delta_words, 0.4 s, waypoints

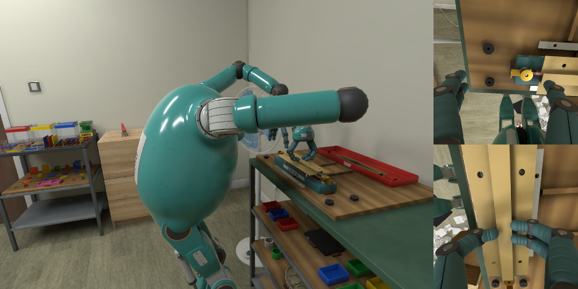R 334 359 947, -1 100 0, 97 1 24, 17, tips 0 -19 130, 12 15 131, -12 15 131. L 285 325 1135, 0 100 0, 25 0 -97, 126, tips 0 73 146, 12 -73 147, -12 -72 147. Base. Camera 1280, -1 28 96, 100 4 0

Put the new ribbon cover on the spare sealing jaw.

R right 1 away 1 tipaway 0 close 15t500508495i500493496m500494497 L right 0t500501499i500500500m500500500 B500500500
